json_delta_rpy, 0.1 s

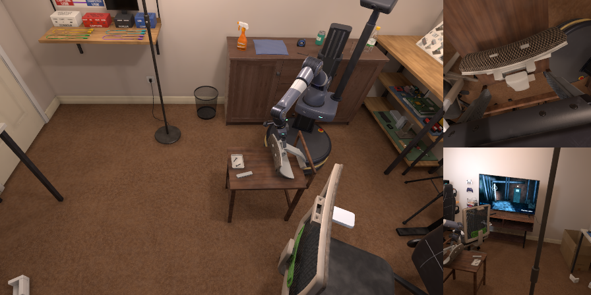R 593 -99 727, -15 27 -95, -87 -49 0, 110. Base. Camera 1715 -27 1783, -62 -26 -74, -43 90 4

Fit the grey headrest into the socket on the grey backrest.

{"arm": {"position": {"x": -0.8, "y": 2.8, "z": -10.8}, "rotation": {"roll": 0.3, "pitch": 0.2, "yaw": 0.0}}}
